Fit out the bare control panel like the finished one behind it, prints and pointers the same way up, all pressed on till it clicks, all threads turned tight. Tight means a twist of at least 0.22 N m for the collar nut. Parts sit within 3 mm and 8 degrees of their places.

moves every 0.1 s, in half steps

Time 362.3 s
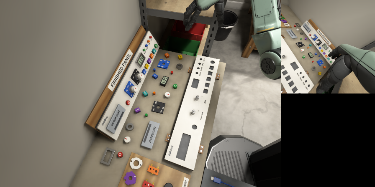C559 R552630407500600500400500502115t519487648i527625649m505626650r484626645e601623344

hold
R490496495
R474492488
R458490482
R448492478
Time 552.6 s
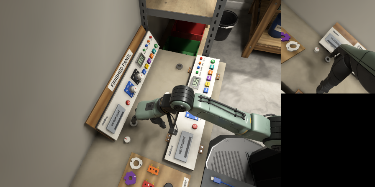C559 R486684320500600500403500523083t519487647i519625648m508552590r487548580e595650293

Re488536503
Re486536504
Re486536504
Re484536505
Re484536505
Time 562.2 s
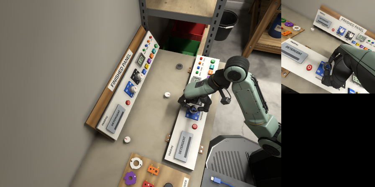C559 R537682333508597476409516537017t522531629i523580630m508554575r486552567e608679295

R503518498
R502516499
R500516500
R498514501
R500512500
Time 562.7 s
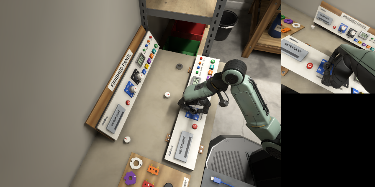C559 R538686333508597476409517537017t522531629i523580630m508554575r486552567e611680292

R502508499
R500504500
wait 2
Rt500503499i501497500
Rt500501500i500499500
Rt500499500i500501500
hold
Rt500498500i500501500
Rt500498500i500502500
Rt500494501i499505500
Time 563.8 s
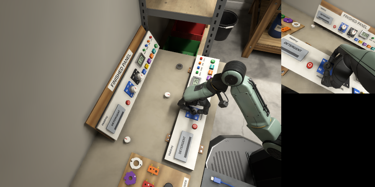C559 R538687333508597476409517537020t523529629i523582631m508554575r486552567e612680292

Rt500495500i499506500m500499506r500498505
Rm500497509r500499506
Rm500499510r500499506
Rm500500507r501499506
R500498500m500500505r501499505
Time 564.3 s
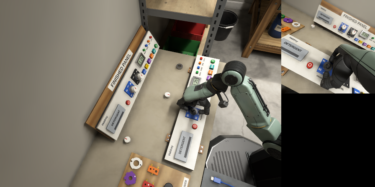C559 R538687333508597476409517537027t522524629i522588631m508553586r486550575e612680292

R501500497507500503500r500498505
R502502489519498507500r500499503
R505502482529498508500m500500501
R505502482532498510500
R508502479525498510500
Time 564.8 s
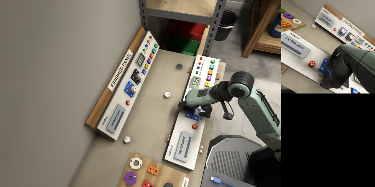C559 R538688331502600495408504538027t522524629i522588631m508552589r487549580e621680283

R517502470512498504500
R519500481503500501500
R513502513
R513502539i501494498
R528502544i500492498
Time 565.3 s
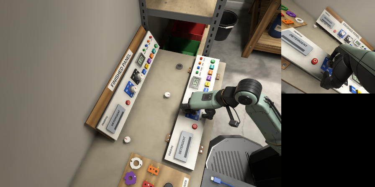C559 R541688331500600501407499537030t523524629i522594632m508552589r487549580e626679279

R527500542i500491497
R501500542i500490497
R469500534i501494498
R449500513i500501501
R455500488i499503502
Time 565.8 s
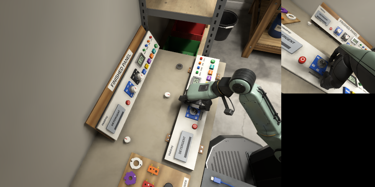C559 R537688340500600500407500538025t522524629i523584629m508552589r487549580e619680285

R479500466
R490498454i500502500
R476500454
R472500456t507503498
R494502457
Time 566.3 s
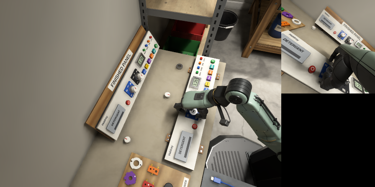C559 R532688329500600500407500537028t523523630i522588630m508552589r487549580e621680283

R529502467
R552498488t499500500
R548498512
R521500534
R511502547t499500500
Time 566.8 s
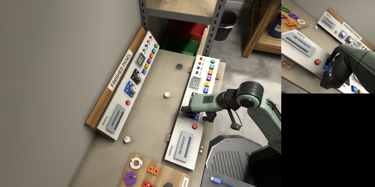C559 R540688327499600500407499537028t523525628i524592631m508552589r487549580e627679278

R527504549
R528500544i498493499
R501498542i500492499
R469500534
R448502514i499500500
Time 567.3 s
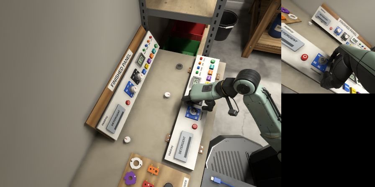C559 R542688339499600500407499538025t522525628i522586630m508552589r487549580e620680283

R453500489i500502500
R480498465
R492498453
R475500452t507500500
R469500455t508502499
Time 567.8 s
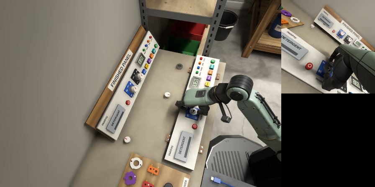C559 R534688332500600500407500537030t520521630i522588630m508552589r487549580e620680284

R492502458
R529504467t501502499
R554498487t499500500
R550496511t498500500
R521500534
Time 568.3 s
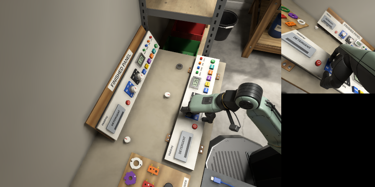C559 R540688326499600500407499537027t523525629i523589631m508552589r487549580e628679278

R509504548
R528504551i498495499
R528502544i499493499
R501500542i500492499
R468498532
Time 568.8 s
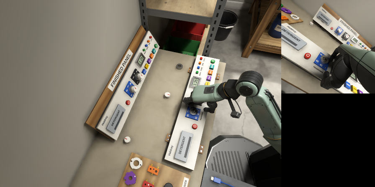C559 R543688338499600500407500538026t522525629i522587630m508552589r487549580e622680281

R446500513i500501500
R453500489
R481498467
R492498453
R475500452t507500499
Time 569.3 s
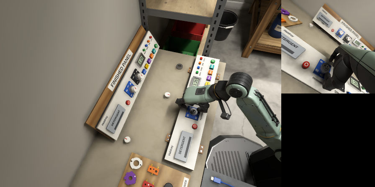C559 R536688334500600500407500537028t517523630i522588630m508552589r487549580e620680284

R469500455t508502499
R492502458t505504498
R516504466t501502499
R519500481t499500500
R508498495t498500500
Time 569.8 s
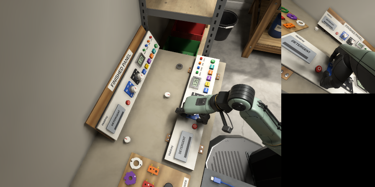C559 R535688324500600500407500538026t524525628i522588630m508552589r487549580e625680281

hold
hold
hold
hold
R502498499
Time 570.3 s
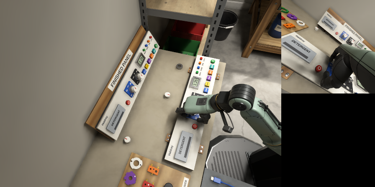C559 R535688325500600500407500538026t523525628i522588630m508552589r487549580e625680281

hold
R500500500
hold
hold
R527500505
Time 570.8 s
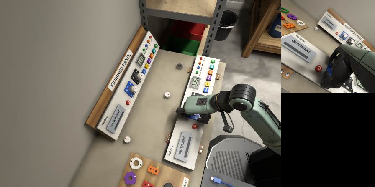C559 R535688325500600500407500538026t523525628i522588630m508552589r487549580e625680281

R547500511
R533500526
R512500542
R520502551
R532502546i499493499
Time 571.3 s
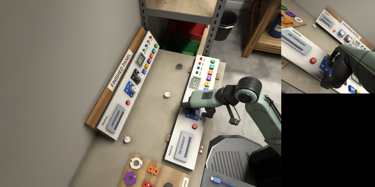C559 R541688332499600500407499537029t522525628i522594631m508552589r487549580e625680279

R512502542i500491499
R481500538i500492499
R455500522i500499500
R447500498i500502500
R470500474
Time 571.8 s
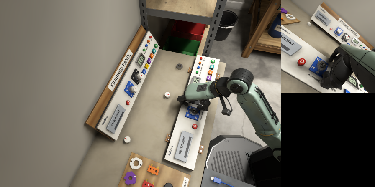C559 R536688339500600500407500538025t522525628i522586630m508552589r487549580e618680285

R492498458
R483500451t505500500
R468500454t507501500
R482502457t506502499
R513504461t503503498
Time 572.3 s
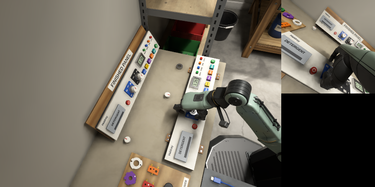C559 R532688328500600500407500537027t523524629i522588630m508552589r487549580e622680283

R545500478t500501499
R557496500t498500500
R535500525
R509502544
R517504553
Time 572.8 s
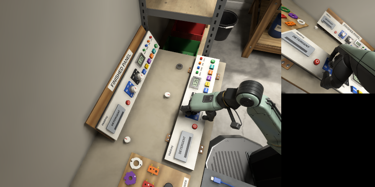C559 R540687329499600501407499536029t522525628i524593631m508552589r487549580e626679279

R533504548i498494499
R516502544i499492499
R481500538i500493499
R452500521i500499500
R446502501i500502500
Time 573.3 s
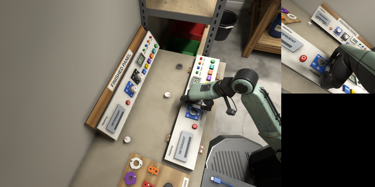C559 R539688340500600500407500538025t522525629i522586630m508552589r487549580e619680284

R471500476
R492498458
R483498451
R468500454t507501499
R484502456
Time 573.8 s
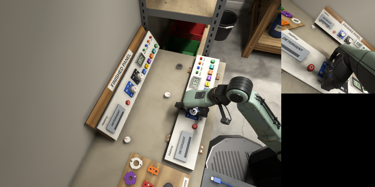C559 R533688330500600500407500537029t522522630i522588630m508552589r487549580e620680284

R513504461t503504498
R545500478t500501500
R555496501t499500500
R535498525t498499500
R511502543
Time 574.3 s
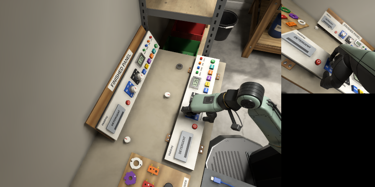C559 R541687326499600500407499537028t523525628i524591631m508552589r487549580e628679278

R519504552
R532504546i499493499
R513502544i499492499
R480502539i500493499
R455500522i500499500
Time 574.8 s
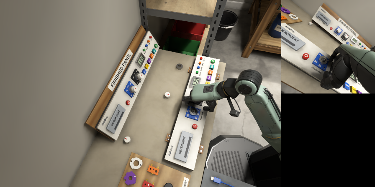C559 R542688339499600500407499538026t522525628i522586630m508552589r487549580e621680282

R448500500i500501500
R470500474i500502500
R491498456
R483498451t505501500
R468500454t508501500
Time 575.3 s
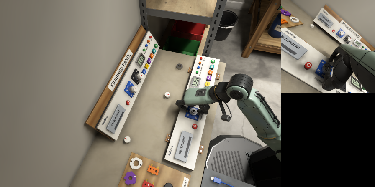C559 R535688333500600500407500537029t517522630i522587630m508552589r487549580e620680284

R484502456t508503499
R513504461t504504498
R544500479t500501499
R555498501t498500500
R535500525
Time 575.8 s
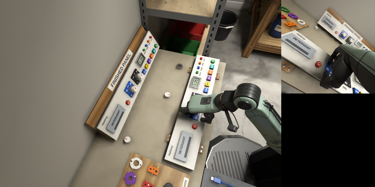C559 R540688326500600500407499538026t524525628i522588630m508552589r487549580e628679278

R508502540
R505502542i498498500
R514502529i498495500
R512502511i498494500
hold
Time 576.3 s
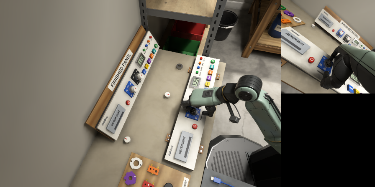C559 R541687333499600500407499537028t522525629i521592631m508552589r487549580e625680279

Ri500492499
Ri500491499
R506506498i500491499
R518506505
R525506517i501490498
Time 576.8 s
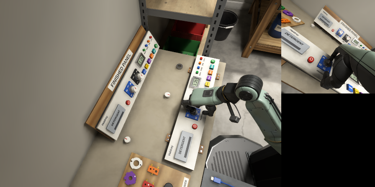C559 R542687333499600500407499538028t522525629i521592631m508552589r487549580e625680279

R509506532
R481504541i501490498
R456500523i500499500
R448500497i499505501
R468500473i499506501
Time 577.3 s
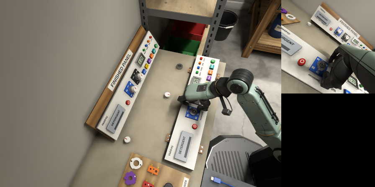C559 R537688340500600500407500538023t522525629i523582629m508552589r487549580e618680285

R490498459i499505501
R483498451
R470500453t510500500i500501500
R484502444t514501499
R506504439t520503498
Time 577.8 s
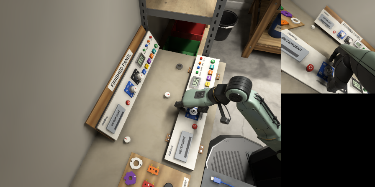C559 R534688331500600500407500537028t505523629i522588630m508552589r487549580e621680283

R532504456t522503498
R549500495t505500500
R536498531t499499501
R513500546t497499501
R507502541t497500500
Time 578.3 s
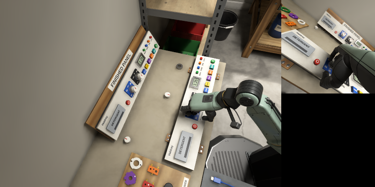C559 R540688328499600500406499535027t524525629i525590630m508552589r487549580e626679279

R513502532i496497500
R516500533t499500500
Ri495497500
Ri494496499
Ri493496499
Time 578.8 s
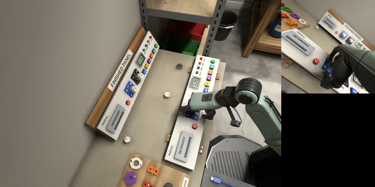C559 R540688328500600500406500533027t522525629i527590631m508552589r487549580e625680279

R511502529i493495499
R500502519i492495499
R492500510
R491494508i494496500
R493486511
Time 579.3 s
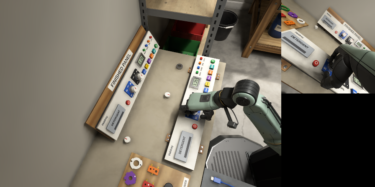C559 R538687329500600501407500536025t522525629i522586631m508552589r487549580e625680280

R494476502i496498499
R493466497t500502500i498498499
R495464508500504500500i499500499
R498468523500506500500t500501500i500501500
R498472546500512500500
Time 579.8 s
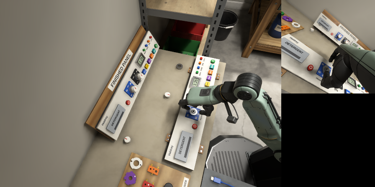C559 R537679331500600500408499540023t522527629i522585630m508552589r487549580e618680285

R497476566500520500500
R497480566500520500500
R496484557500516500500
R498488542502512499500
R500492526502508499500
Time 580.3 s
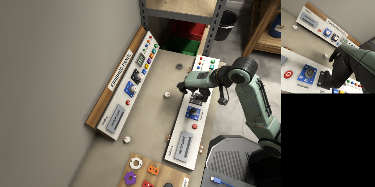C559 R536674346499600500415500553024t522527629i522586630m508552589r487549580e608679295

R500496512
hold
hold
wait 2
R497500499
hold
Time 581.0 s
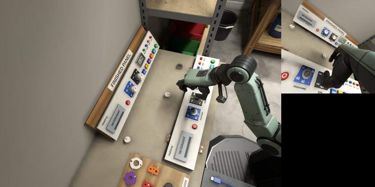C559 R536674348500600501416500555024t522527629i522586630m508552589r487549580e607679295

hold
hold
R500496500
R500488500e500488500
R500476500e502472499
R500464500e502462499
